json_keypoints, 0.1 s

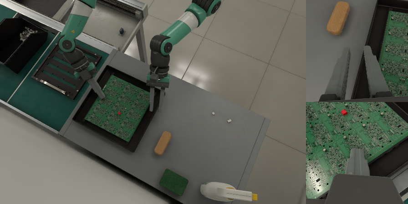R 485 -97 928, 37 61 -70, 74 -65 -17, 0. L 460 143 977, 68 20 -70, 27 -96 -1, 23. Base. Camera 695 273 1842, -28 -17 -95, -41 91 -4
{"right": {"points": [440.1, -170.8, 1011.7, 477.4, -90.8, 929.9, 492.3, -103.7, 926.5]}, "left": {"points": [378.2, 119.1, 1061.4, 465.9, 121.8, 976.7, 454.4, 163.5, 977.1]}, "base": [0.0, 0.0, 0.000]}

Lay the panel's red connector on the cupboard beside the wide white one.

{"right": {"points": [438.1, -170.3, 1009.3, 474.6, -90.3, 927.0, 489.7, -103.4, 923.5]}, "left": {"points": [402.9, 66.7, 1059.6, 490.6, 54.7, 975.7, 486.1, 97.7, 976.0]}}
